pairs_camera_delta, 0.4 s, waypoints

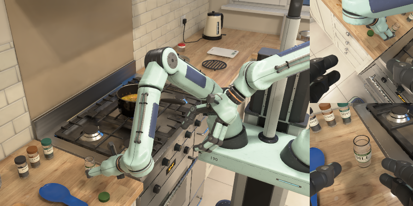R -213 254 1240, -58 25 78, 76 -19 62, 68, tips 0 -46 177, 15 44 178, -15 44 178. L 129 110 1063, -64 70 32, -37 -65 66, 83, tips 0 55 177, 15 -50 178, -15 -50 178. Camera 911, 0 -87 -49

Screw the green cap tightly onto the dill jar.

R: position x=+12 y=+0 z=-32 rotation rx=-19.1 ry=+17.7 rz=+0.4 grip=+1 thumb thumb_x=+0 thumb_y=+0 thumb_z=+0 index index_x=+0 index_y=+0 index_z=+0 middle middle_x=+0 middle_y=+0 middle_z=+0 | L: position x=-44 y=+36 z=+47 rotation rx=-5.0 ry=+2.9 rz=+17.0 grip=-7 thumb thumb_x=+0 thumb_y=-6 thumb_z=+0 index index_x=+0 index_y=+2 index_z=+0 middle middle_x=+0 middle_y=+2 middle_z=+0
